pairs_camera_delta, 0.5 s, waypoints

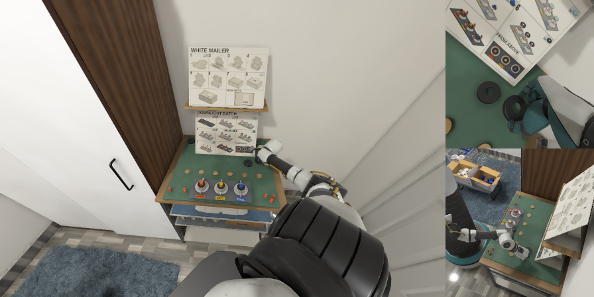R 235 68 939, 1 74 67, -1 -67 74, 34, tips 15 12 124, 15 79 125, 7 44 66, -10 40 59, -21 40 53. Base. Head -43 42. Camera 754, 0 -74 -67

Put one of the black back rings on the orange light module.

position x=-62 y=+7 z=-32 rotation rx=+0.0 ry=-16.6 rz=-15.0 grip=-14 thumb thumb_x=+1 thumb_y=+19 thumb_z=-3 index index_x=+2 index_y=-18 index_z=-3 middle middle_x=+0 middle_y=+1 middle_z=-4 ring ring_x=+0 ring_y=+1 ring_z=-2 little little_x=+0 little_y=+1 little_z=-2 | base forward=+1 left=+0 turn_left=+0.0
